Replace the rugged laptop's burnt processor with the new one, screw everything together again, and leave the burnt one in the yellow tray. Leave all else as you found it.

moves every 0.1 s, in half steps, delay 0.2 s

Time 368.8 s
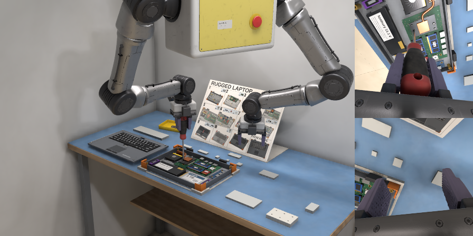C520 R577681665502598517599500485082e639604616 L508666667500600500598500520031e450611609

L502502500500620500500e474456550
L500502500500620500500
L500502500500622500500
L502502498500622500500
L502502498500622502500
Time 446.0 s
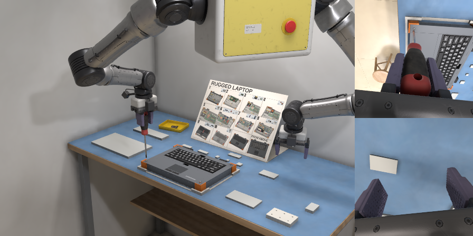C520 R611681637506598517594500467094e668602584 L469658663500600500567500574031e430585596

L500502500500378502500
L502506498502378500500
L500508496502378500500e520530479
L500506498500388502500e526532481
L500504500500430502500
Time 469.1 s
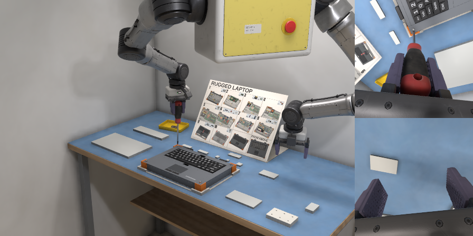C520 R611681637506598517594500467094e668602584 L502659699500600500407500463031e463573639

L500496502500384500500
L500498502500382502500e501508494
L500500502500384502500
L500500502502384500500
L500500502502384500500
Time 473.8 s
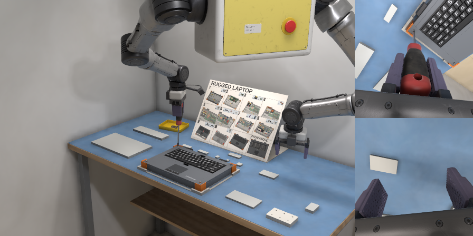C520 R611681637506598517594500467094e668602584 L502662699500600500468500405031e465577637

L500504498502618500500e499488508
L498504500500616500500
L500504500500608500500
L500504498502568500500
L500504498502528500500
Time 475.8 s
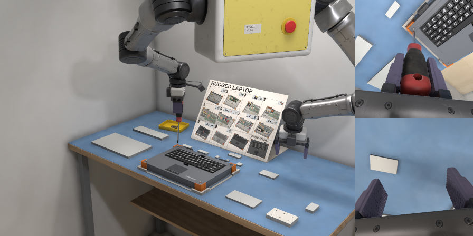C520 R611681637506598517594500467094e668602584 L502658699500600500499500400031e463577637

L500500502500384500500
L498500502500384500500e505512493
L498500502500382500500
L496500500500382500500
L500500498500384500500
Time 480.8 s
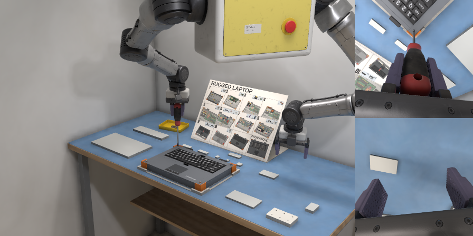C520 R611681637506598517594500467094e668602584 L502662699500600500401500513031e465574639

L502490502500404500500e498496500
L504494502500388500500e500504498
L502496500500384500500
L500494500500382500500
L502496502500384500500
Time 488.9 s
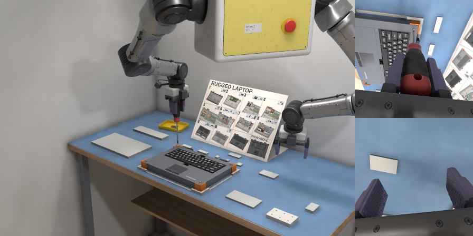C520 R611681637506598517594500467094e668602584 L501659700500600500563500578031e465585632

L500504500500432502500
L500500500502474500500
hold
L500500500500500500500
hold
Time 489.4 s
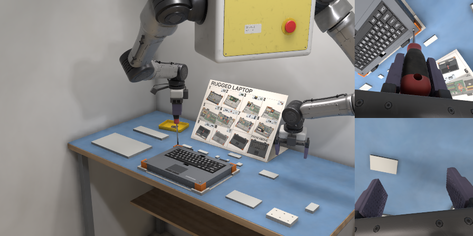C520 R611681637506598517594500467094e668602584 L501660699500600500504500600031e467590629

hold
L500508500
L500514500500502500500
L500512500500510500500
L500506500500524500500
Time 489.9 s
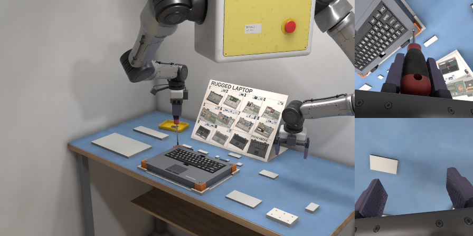C520 R611681637506598517594500467094e668602584 L501661699500600500505500600031e468590629

L500504500500562500500
L502504500500598500500
L502504500500616500500e492480513
L502506500500620500500
L502506498500620500500
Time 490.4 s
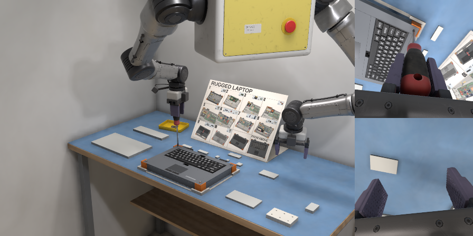C520 R611681637506598517594500467094e668602584 L501662700500600500555500583031e468589630

L502506498500618500500
L502506498500620500500e495482511
L500506498500620500500
L500506498500620500500
L502506498500620500500
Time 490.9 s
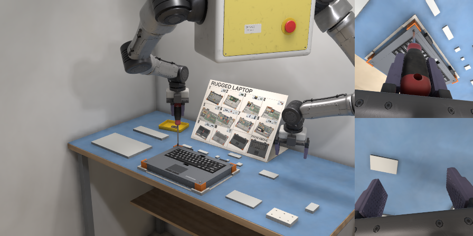C520 R611681637506598517594500467094e668602584 L502662700500600500599500489031e466584634

L502506498500620500500
L500506498500620500500e497484510
L500506496500620500500
L500506496500620500500
L500506496502622502500
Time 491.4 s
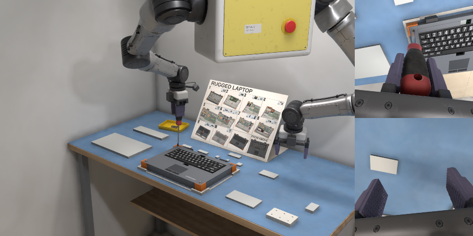C520 R611681637506598517594500467094e668602584 L502662700501600499536499407031e466580636

L500506498502614500500
L498506498500572500500e501490506
L500506498502528502500
L500506498502508502500
hold
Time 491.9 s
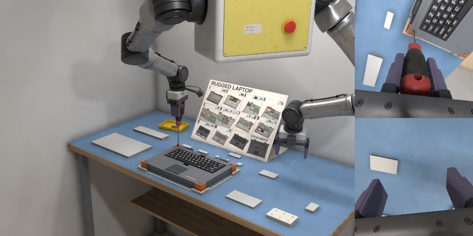C520 R611681637506598517594500467094e668602584 L502662699501600499453499412031e465577638

hold
L500506498502528500500
L500506498502556500500
L500506500500570500500
L500506500500566502500
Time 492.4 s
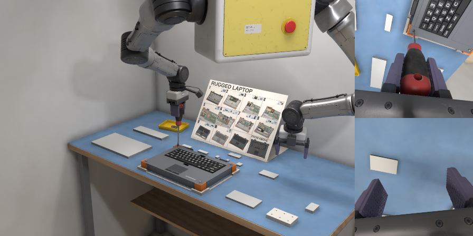C520 R611681637506598517594500467094e668602584 L502662699500600500442500419031e465577638

L500506498502544502500
hold
L498506498502506500500
hold
L500502500
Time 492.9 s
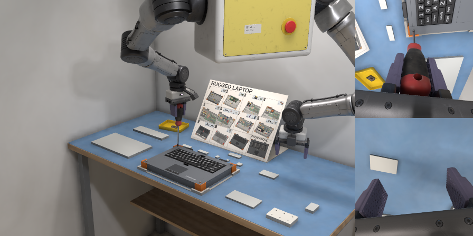C520 R611681637506598517594500467094e668602584 L502662699500600499417500445031e465576638

L500490500502496500500
L502476498502480500500
L513474490500444500500e486488500
L528486481500408500500
L542496467500392500500
L549500458500390500500
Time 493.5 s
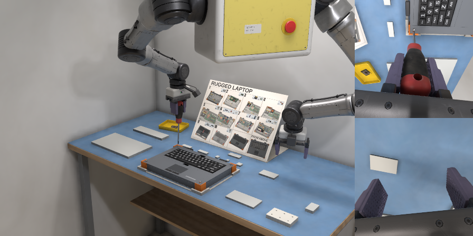C520 R611681637506598517594500467094e668602584 L503659698500600500429500430031e462574638

L557500451500390500500
L562500446500392500500
L567500441500394500500
L571502439500394500500
L575502437500390500500
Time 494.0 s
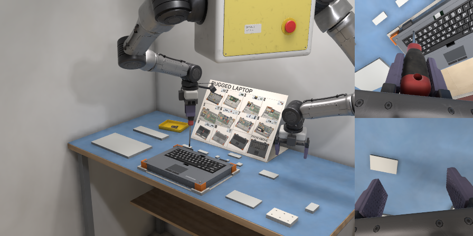C520 R611681637506598517594500467094e668602584 L516658687500600500520500402031e463581634

L576500432500388498500
L576500430502386500500
L576500430500382500500
L573502435500380500500e551560452
L565502440500380500500e552558447
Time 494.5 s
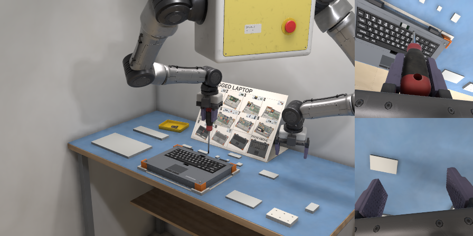C520 R611681637506598517594500467094e668602584 L536658670500600500594500465031e470595625

L556502447502380500500e555556441
L547504456502380500500e555552435
L534506468500390500500e551542439
L518506482500434500500
L505504495500478500500
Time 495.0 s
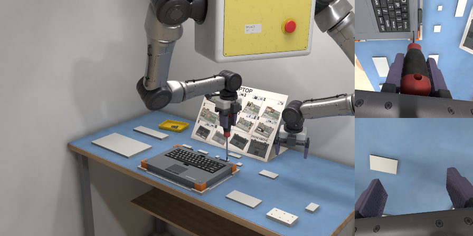C520 R611681637506598517594500467094e668602584 L553659654500600500573500568031e484611610

hold
L498500502500500500500
L500500500
hold
hold
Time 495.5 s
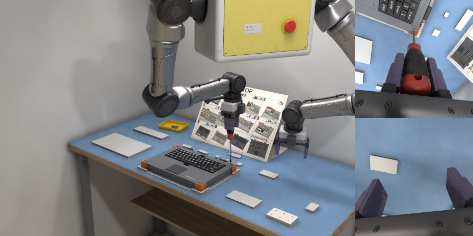C520 R611681637506598517594500467094e668602584 L555660652500600500550500586031e488614605

L500502498
L500506498
L500510498
L502512500500502500500
L502508500500510500500
L500506500500528500500
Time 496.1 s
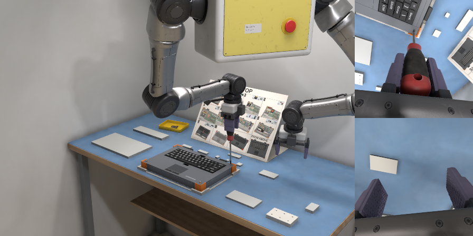C520 R611681637506598517594500467094e668602584 L555661652500600500551500586031e488614605

L500506500500564498500
L502506500500598500500e473472546
L502506498500612500500
L502506498500616500500
L502506498500616500500e480460551
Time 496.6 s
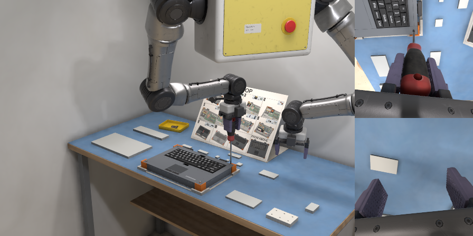C520 R611681637506598517594500467094e668602584 L555661652500600500588500548031e485610611

L502506498500616500500
L502506498498616500500
L502506498500616500500
L500506498500616500500e496456547
L500506496500616500500
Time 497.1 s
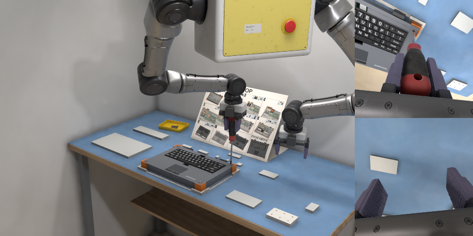C520 R611681637506598517594500467094e668602584 L556662652500600500585500447031e481600624

L500506498500616500500
L500506496500616502500
L500506498500616502500
L500506498500616500500e511452539
L498506498500616500500
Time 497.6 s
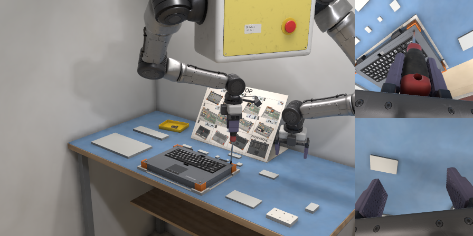C520 R611681637506598517594500467094e668602584 L556662652500600500495500400031e480589635

L498506498502618500500
L500506498502618500500
L498506498502616500500
L500506500502616500500
L498506500502616500500
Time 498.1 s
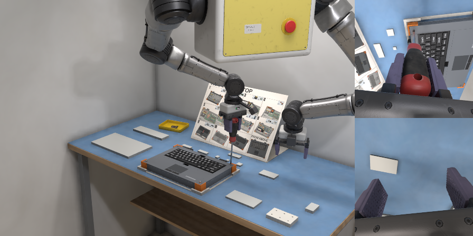C520 R611681637506598517594500467094e668602584 L556662652500600499410500456031e484577644

L500506500502616500500e516476514
L500506500502616500500e507492505
L500506500502616500500e504498502
L498506502502616498500
L500506502500618498500
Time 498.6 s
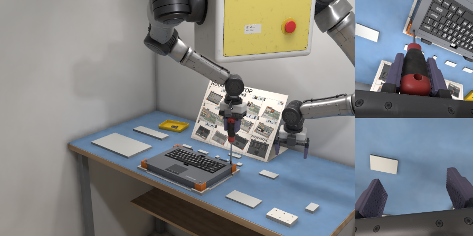C520 R611681637506598517594500467094e668603584 L555662652499600499417500556031e488570648

L500506502502606500500
L502506500502564500500
L500504500502524498500
hold
hold
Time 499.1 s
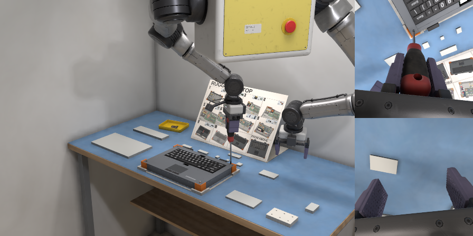C520 R611681637506598517594500467094e668602584 L555662652499600499484500599031e492564651

L500496500502494500500
L500486500502478500500
L500484500502438498500
L500490498500400498500
L500496496500382500500
